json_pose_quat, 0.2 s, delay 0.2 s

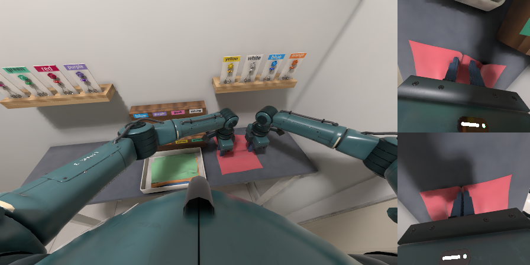R 482 -250 14, 0 0 -100, -99 -14 0, 3. L 468 -105 14, 0 -1 -100, 99 16 0, 25. Base. Head 0 48. Camera 107 1 544, 67 0 -74, 0 -100 0
{"right": {"position": [0.482, -0.250, 0.014], "rotation": [0.001, -0.755, 0.656, 0.002], "gripper": 0.003}, "left": {"position": [0.468, -0.105, 0.014], "rotation": [0.003, 0.649, 0.760, -0.001], "gripper": 0.025}, "base": [0.000, 0.000, 0.000], "head": [0.000, 0.836]}

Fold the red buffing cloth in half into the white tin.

{"right": {"position": [0.481, -0.251, 0.010], "rotation": [-0.002, -0.755, 0.655, 0.003], "gripper": 0.000}, "left": {"position": [0.465, -0.106, 0.010], "rotation": [0.002, 0.649, 0.760, -0.003], "gripper": 0.013}, "head": [-0.001, 0.833]}
